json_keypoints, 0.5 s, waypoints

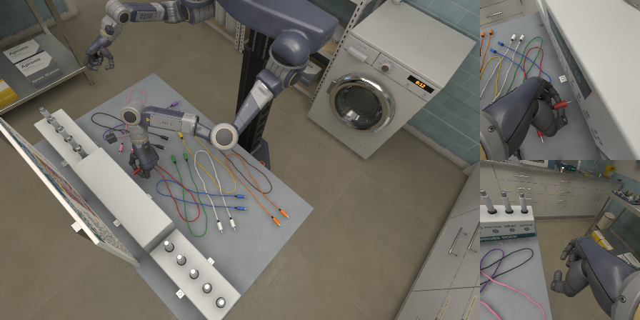R 439 -401 127, 24 34 -91, 82 -58 0, 14, tips 17 26 106, 18 67 107, 6 43 74, -10 40 66, -21 39 59. L 609 15 45, 40 -22 -89, 2 -97 25, 2, tips 18 -34 106, 18 -58 107, 6 -45 63, -10 -43 56, -22 -42 51. Base. Camera 732 521 982, -41 -26 -88, -67 73 10
{"right": {"points": [410.2, -441.9, 236.1, 425.4, -390.9, 127.2, 453.2, -410.6, 127.2], "thumb": [17.1, 26.3, 106.2], "index": [17.6, 67.2, 107.4], "middle": [6.0, 43.5, 74.0], "ring": [-10.0, 40.3, 65.7], "little": [-21.3, 38.8, 59.1]}, "left": {"points": [560.3, 42.2, 151.4, 609.1, 4.7, 47.7, 608.5, 26.0, 42.1], "thumb": [17.9, -34.1, 105.7], "index": [18.4, -57.6, 107.4], "middle": [6.3, -44.7, 63.1], "ring": [-9.9, -43.1, 55.9], "little": [-21.8, -41.7, 50.9]}, "base": [0.0, 0.0, 0.000]}

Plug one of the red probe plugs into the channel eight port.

{"right": {"points": [410.4, -441.9, 236.0, 425.5, -390.9, 127.1, 453.4, -410.6, 127.1], "thumb": [17.1, 26.2, 106.2], "index": [17.6, 67.3, 107.3], "middle": [5.9, 43.6, 74.0], "ring": [-10.2, 40.7, 66.3], "little": [-21.1, 38.7, 59.0]}, "left": {"points": [579.0, 42.0, 151.9, 627.6, 5.6, 47.9, 626.8, 24.9, 42.7], "thumb": [18.1, -37.1, 103.8], "index": [20.0, -52.2, 104.6], "middle": [6.3, -44.7, 63.0], "ring": [-10.0, -43.3, 55.8], "little": [-21.4, -41.7, 50.8]}, "base": [0.1, 0.0, 0.000]}
